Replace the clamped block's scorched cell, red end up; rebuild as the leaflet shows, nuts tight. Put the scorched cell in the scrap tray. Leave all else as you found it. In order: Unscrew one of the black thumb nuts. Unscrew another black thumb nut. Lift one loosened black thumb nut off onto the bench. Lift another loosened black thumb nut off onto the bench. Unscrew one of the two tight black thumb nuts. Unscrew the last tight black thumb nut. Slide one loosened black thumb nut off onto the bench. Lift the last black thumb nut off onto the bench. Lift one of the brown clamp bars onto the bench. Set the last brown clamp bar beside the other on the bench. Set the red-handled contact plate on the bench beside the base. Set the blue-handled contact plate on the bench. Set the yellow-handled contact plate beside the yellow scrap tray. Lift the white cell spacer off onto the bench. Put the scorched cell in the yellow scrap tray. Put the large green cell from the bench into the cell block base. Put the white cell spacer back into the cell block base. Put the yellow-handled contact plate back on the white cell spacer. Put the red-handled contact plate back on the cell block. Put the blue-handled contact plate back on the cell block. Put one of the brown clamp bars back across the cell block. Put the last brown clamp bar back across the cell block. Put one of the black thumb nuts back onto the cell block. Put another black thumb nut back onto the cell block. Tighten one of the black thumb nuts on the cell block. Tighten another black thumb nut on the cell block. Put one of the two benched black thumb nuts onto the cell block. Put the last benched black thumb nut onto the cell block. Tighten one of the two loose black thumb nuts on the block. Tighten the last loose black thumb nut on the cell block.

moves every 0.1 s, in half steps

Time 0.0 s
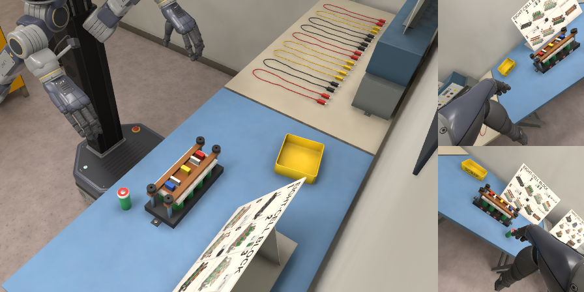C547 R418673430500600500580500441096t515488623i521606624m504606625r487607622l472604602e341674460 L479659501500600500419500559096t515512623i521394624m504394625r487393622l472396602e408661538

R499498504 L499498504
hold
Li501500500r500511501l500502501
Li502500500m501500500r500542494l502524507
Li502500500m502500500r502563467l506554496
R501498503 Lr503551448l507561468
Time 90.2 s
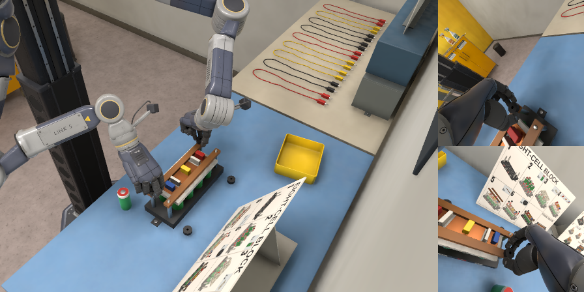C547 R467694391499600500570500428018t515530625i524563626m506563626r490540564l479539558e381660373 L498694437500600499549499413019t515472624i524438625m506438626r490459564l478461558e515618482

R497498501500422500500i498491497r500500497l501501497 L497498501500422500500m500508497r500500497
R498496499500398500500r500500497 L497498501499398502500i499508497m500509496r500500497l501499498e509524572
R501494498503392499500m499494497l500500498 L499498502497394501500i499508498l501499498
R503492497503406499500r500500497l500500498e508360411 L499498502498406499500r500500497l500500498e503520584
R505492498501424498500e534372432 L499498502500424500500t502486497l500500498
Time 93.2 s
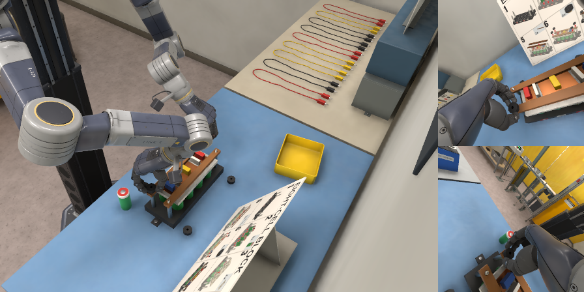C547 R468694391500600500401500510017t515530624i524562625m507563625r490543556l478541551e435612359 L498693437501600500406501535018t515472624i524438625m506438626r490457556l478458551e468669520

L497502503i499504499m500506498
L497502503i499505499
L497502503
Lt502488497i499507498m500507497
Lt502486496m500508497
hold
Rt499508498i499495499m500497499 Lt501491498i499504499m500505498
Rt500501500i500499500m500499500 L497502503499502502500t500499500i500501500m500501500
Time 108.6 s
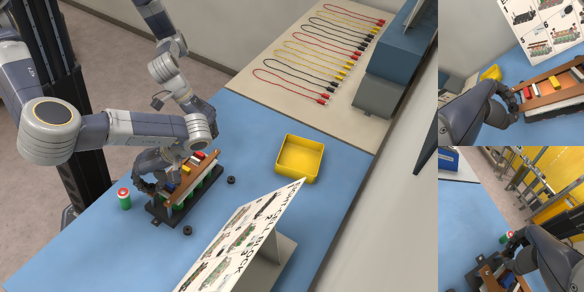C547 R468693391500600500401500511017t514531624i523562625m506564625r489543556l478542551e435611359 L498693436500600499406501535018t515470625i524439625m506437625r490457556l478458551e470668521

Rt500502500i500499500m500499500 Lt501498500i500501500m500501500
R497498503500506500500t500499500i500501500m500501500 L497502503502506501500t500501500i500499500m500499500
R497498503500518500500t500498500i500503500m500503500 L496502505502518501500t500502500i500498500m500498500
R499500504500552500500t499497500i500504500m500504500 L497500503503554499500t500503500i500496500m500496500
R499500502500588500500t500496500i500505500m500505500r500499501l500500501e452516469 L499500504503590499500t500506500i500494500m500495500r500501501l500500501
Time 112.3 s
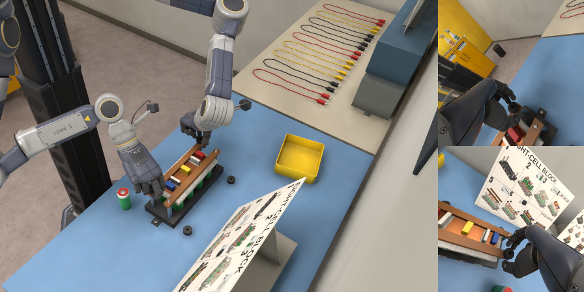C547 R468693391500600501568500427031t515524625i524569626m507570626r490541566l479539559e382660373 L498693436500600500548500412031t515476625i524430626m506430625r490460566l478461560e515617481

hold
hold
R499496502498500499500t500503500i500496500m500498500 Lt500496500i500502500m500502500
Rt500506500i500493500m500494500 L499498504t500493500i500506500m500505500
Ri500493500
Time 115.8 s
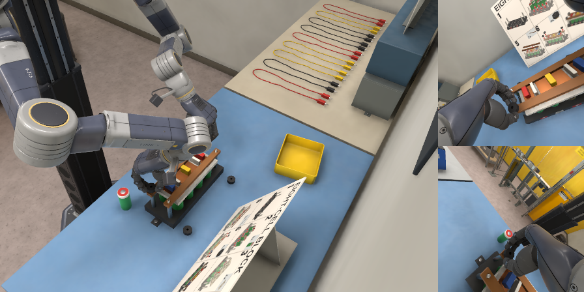C547 R468693391500600500401500515017t514530624i524561626m506563625r490543556l478542551e433612358 L498693436500600498408501540017t513470625i524438625m506437625r490457555l478458551e474666525

R499498504
L499500504503496499500t504483495l500500499
R499498504497498501500 L499500504
hold
R499498504500500500500
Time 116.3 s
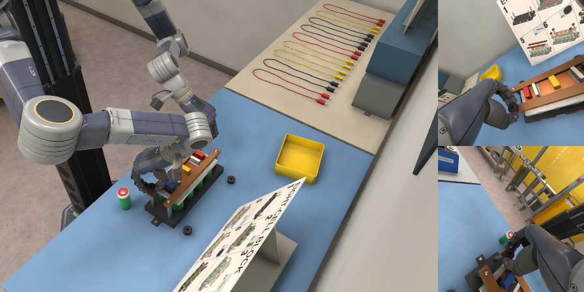C547 R468693391500600499401500511017t514530624i524561626m506563625r490543556l478542551e435611359 L498693436500600499407501536017t514470625i524438625m506437625r490456555l478458551e471668521

Rt501511498i499493498m500495499 Lt503487497i499506498m500504499
Rt500504499i500498499m500498499 Lt501496499i500502499m500501499
Rt500499500i500501500m500501500 L499500502500502500500t500501500i500499500m500499500
R499498502500506500500t500498500i500502500m500502500 L499500504500506500500t500502500i500498500m500498500
R499498502500518500500t500497500i499503500m500503500 L497498503500516500500t500503500i499497500m500497500
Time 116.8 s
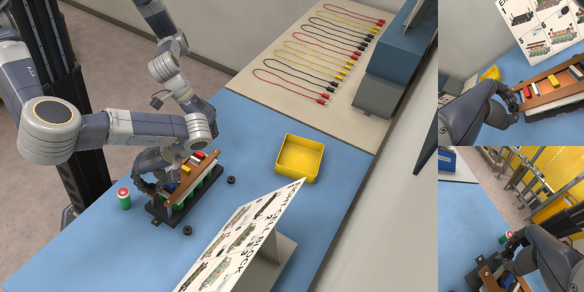C547 R468693391500600500401500515021t515528625i524563626m506565625r490543556l478542551e435611359 L498693437500600499408501539022t514472625i524435626m506435625r490456555l478458551e472667522

R499498502501552498500t500496500i499504500m500504500e473510481 L499498504500552500500t500504500i499496500m500496500
R497498501499588497500i499509500m500505500r500498504l501498502 L499498502502590501500t500505500i499494500m500494500r500502504l501502502
R498498499500602500500i500508499m500503500l501497503e433520462 L499498502502604501500t501503500i500496500m500496500r500501503l501502505
R497498501500602500500i500504499r500498507l501498506 L500496500499602502500r500502507
R497500501501594498500i500499500r500500504e425512466 L501496498499594502500r500501503
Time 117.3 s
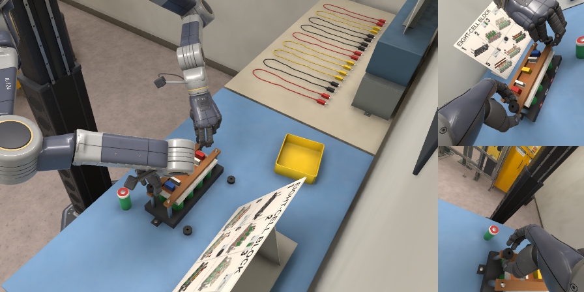C547 R468693391500600499444501583031t515524624i523572625m506570625r490541562l479539556e420616351 L498693437500600501467499594032t515476625i524430625m506430625r490459561l478461555e491648539

R497500501501586498500r500500504l500500503 L499496497497586501500r500503504l500500504
R496498499500582500500l500500502 L499496497497582501500r500502503l500500504
R497498501501580498500r500500502l500500502e422508481 L498498499498580499500
R497498501501578498500r500500502 L496498500498580499500r500500502e537462465
R496498500500580500500l500500501 L496498500499582502500
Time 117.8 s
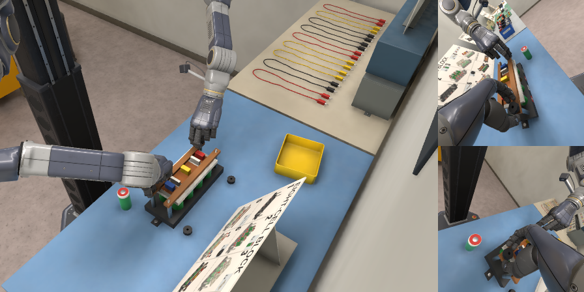C547 R468693391500600499519501598031t515524624i523570626m506570625r490541565l479539559e399617345 L498693437501600500542499591032t515476625i524430625m506430625r490461565l478461559e509626536

R497498503500584500500r500499501e429488490 L496500500499586502500r500499501
R499498504501586498500 L496500500499588502500
R501496503499584497500e472444489 L497498501500584500500
R502496501501570498500e502422488 L500498500500570500500
R500496500501556498500e508448495 L502500501500556500500
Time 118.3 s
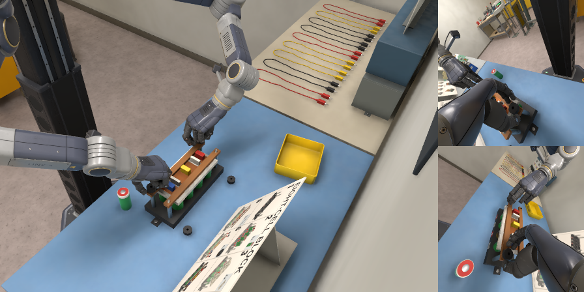C547 R468692391500600499580501561031t515524624i523570626m506570625r490540566l478539559e388606342 L498693436500600500592500538032t515476625i524430625m506430625r490460566l478461559e515626519

R499498502500548500500e485506501 L499500502500550500500
R499498502502548501500e456564509 L497498501500550500500
R498498499500558500500e437612526 L497498501501556498500
R497498497498568499500 L497500501501564498500
R498500495498574499500 L499500502501572498500e505482425
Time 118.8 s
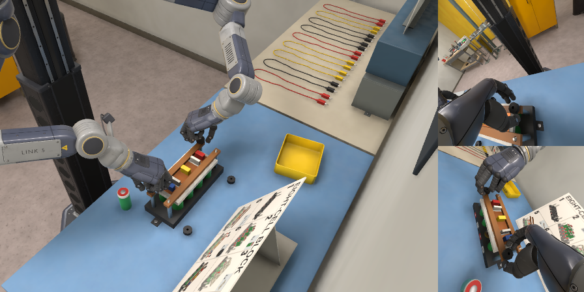C547 R468692391500600500600500510031t515524624i523570626m506570625r490540566l478539559e376624347 L498693436500600500599500484032t515476625i524430625m506430625r490460566l478461559e517623504

R498504499498588499500 L499500502500588500500
R496504505498602499500 L501500503500600500500e494474412
R498502506498608499500 L499500502500606500500
R500500504497598501500 L499500502501596498500e488476429
R499502504497558501500 L497500503501556498500
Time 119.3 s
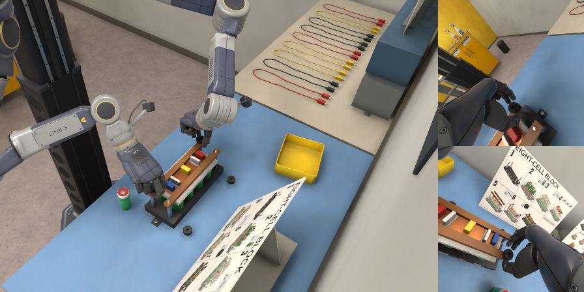C547 R468692391501600500570500429031t515524624i523570626m506570625r490540566l478539559e380658371 L498693436500600500550499413032t515476625i524430625m506430625r490460566l478461559e516617483

L499500502500518500500
R497502501499502504500
hold
L497498501
R497502503t500505500i500494500m500495500 Lt500494500i500505500m500504501
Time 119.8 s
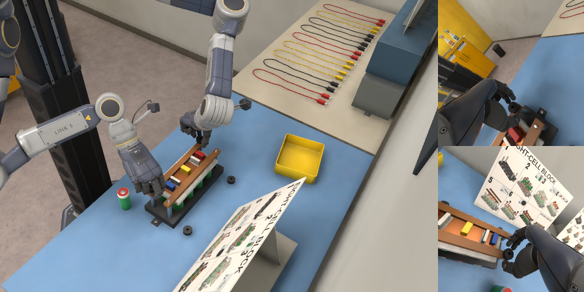C547 R468693391500600500568500427030t515524624i523570626m506569625r490540566l478539559e382660373 L498693436500600500547500412032t515476625i524430625m506430625r490460566l478461559e515616481

hold
R497502503t500505500i500494500m500495500 L499500502501500498500t500494500i500505500m500505500
R499500502501498498500t500505500i500493500m500495500 Lt500495500i500506500m500506500
R499500502t500500499i500498500m500495500 L499500502500498500500t500500499m500506500
Rt501505499i500497499m500499499 Li500501500m500506500
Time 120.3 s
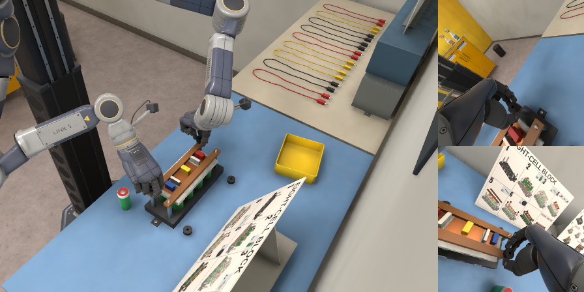C547 R468693391501600500569500427020t515528625i524563626m506563626r490540566l478539559e381660373 L498693437500600500548500412020t515472625i524436626m506437626r490460566l478461559e515616481

Rt501511497i499496498m500497498r500500498l501500498 Lt501493499i499503499m500502499
R497500503499498502500t501516496i499493497m500495497r500500497 L500498500500498500500t501487497i499505498m500503497r500500498l501500498
R497498503500486500500t501514496l501501497 L500498500500488500500t502482495i499508497m499505496r500500497
R497498501500448500500i499491497m500493497r500500497e468448443 L497498501500448500500t502488497i499506498m500505498l501500497
R498496499500410500500r500500497l500500498 L497498501498410499500i499507498r500500497e511518557
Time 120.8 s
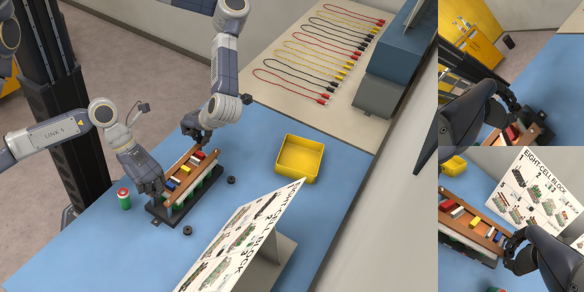C547 R467693391500600500586500449018t516530624i524562625m507563625r490540562l479540556e378655368 L498693436500600500570500429018t514469624i524436626m506437625r491460563l479460557e516618484

R499494497500394500500t501513496i499492498r500500497l500500498 L499498504498394499500r500500497l500500498
R501494496500396500500r500500497l500500498 L497498503500398500500l500500498e506524586
R503492497501414498500 L497498501499414502500r500500497l500500498
R504492500501430498500r500501497l500501498 L497498501499430502500t503487496m499505498l500499498
R504492501501436498500 L497498501498438499500t502489497m499504498r499499497l500499498e496510563
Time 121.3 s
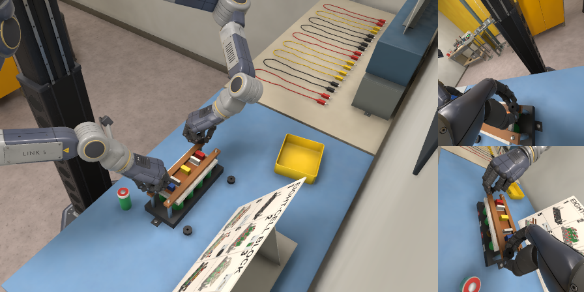C547 R468693391499600499596501529018t516530624i524562625m507563625r491541558l479540553e378621346 L498693436500600500600500504018t515470624i524437625m506438625r491460559l479460553e517624505

R504492501503442499500 L497498501498444499500l500499498
R504494501501450498500t499514496m499494498r499501499l500501498 L497498503500450500500t502488497l500499498
R504494501499454497500e518490498 L497498503500452500500m500503499r500499499
R500494504501454498500e483556506 L496498500500454500500
R499496504501440498500m500495498r500501499e487582512 L496498500500442500500e486504555
